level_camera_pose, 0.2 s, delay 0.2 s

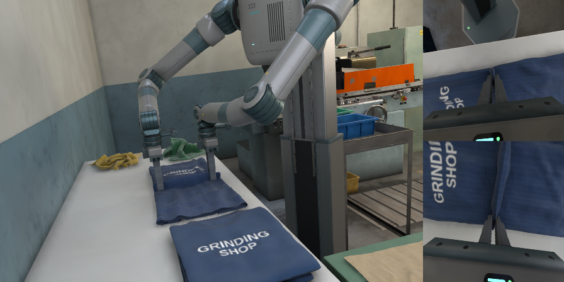R -250 443 1209, 0 100 0, 23 0 -97, 9. L -46 444 1258, 0 100 0, 23 0 -97, 8. Base. Camera 1287, -3 23 97, 99 11 0
R437611552500600500523500403009 L488611564500600500523500403008 B500500500

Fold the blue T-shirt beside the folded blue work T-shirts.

R437594552501600500523500403008 L489595564500600500524500403004
